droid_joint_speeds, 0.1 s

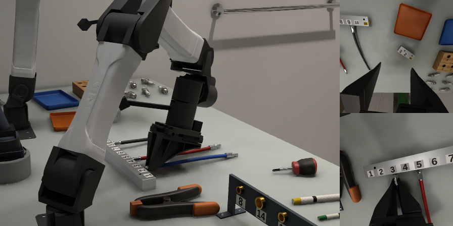R joints 37 36 86 77 87 32, 280 -97 820, -30 -16 -94, -10 99 -13, 10. L joints 12 7 89 84 91 10, 311 242 955, 0 2 -100, 4 100 2, 75. Camera -97 -1124 1278, 36 88 -30, 93 -37 2

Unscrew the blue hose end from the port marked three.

[-0.73, -0.44, 0.87, -0.87, -1.56, -1.19, 1.00, 0.00, 0.00, 0.00, 0.00, 0.00, 0.00, 0.00]
